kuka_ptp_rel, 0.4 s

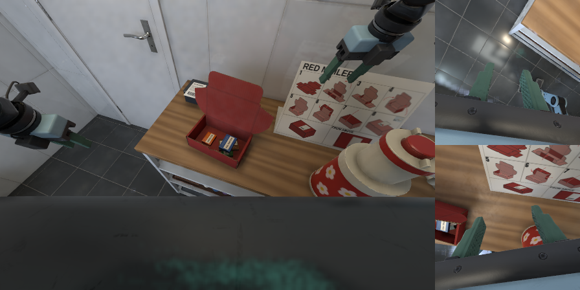R joints 125 57 -88 96 91 -94 39, 538 -339 312, 21 -1 -98, 2 -100 1, 70. L joints 119 88 -94 129 84 -83 41, 385 407 202, 21 -1 -98, 0 -100 1, 40. Torso joints 453. Base. Head 0 57. Camera 156 3 554, 54 0 -84, 0 -100 0

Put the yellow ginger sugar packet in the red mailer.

R: PTP_REL {A1 0.07, A2 -0.12, A3 0.01, A4 0.14, A5 0.00, A6 -0.10, A7 0.25}
L: PTP_REL {A1 -0.03, A2 0.23, A3 -0.03, A4 -0.07, A5 0.02, A6 0.13, A7 -0.28}
SET_base({forward -8.2, left -37.4, turn_left -0.74})
